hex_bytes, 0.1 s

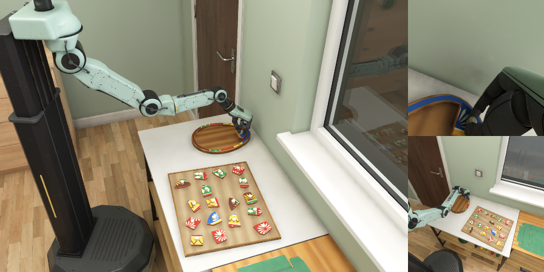R 175 1218 1662, 0 100 1, 100 0 2, 2, tips 20 42 148, 21 72 150, 8 54 76, -14 52 67. Base. Camera 2025, -1 60 80, 100 2 0

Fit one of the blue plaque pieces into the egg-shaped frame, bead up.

7FF80480A7F47F97F1FEB800800800800800800800800800800800800800800800
